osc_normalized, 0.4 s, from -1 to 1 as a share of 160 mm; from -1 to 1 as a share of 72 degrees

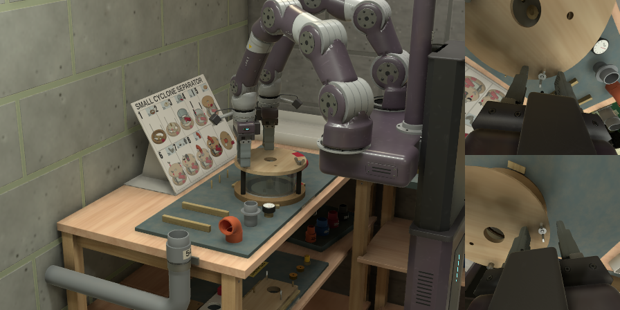R 430 -169 138, 0 0 -100, 51 -86 0, 49. L 431 -5 138, 0 0 -100, -60 80 0, 49. Base. Camera -494 1801 876, 44 -83 -34, -88 -47 0

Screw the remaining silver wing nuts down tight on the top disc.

[0.002, 0.001, 0.000, 0.003, 0.003, 0.710, -0.04, 0.002, 0.004, 0.001, 0.000, 0.008, 0.717, -0.04, 0.000, 0.000, 0.000]
